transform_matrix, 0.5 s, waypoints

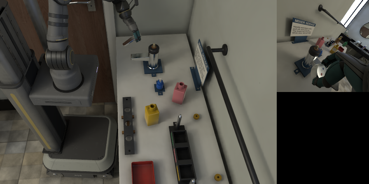R 381 249 162, 24 6 -97, 36 -93 3, 36, tips 13 11 105, 18 60 105, 3 58 106. Base. Camera 428 -743 1007, -2 60 -80, 100 4 0
matrix: 0.904 0.355 0.237 0.381 0.351 -0.934 0.060 0.249 0.243 0.029 -0.970 0.162; gripper: 0.036; thumb: 0.013 0.011 0.105; index: 0.018 0.060 0.105; middle: 0.003 0.058 0.106
base: 0.000 0.000 0.000

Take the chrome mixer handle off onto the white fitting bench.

matrix: 0.781 0.624 -0.033 0.364 0.622 -0.781 -0.050 0.275 -0.057 0.019 -0.998 0.058; gripper: 0.021; thumb: 0.015 0.039 0.098; index: 0.017 0.043 0.101; middle: 0.004 0.048 0.102
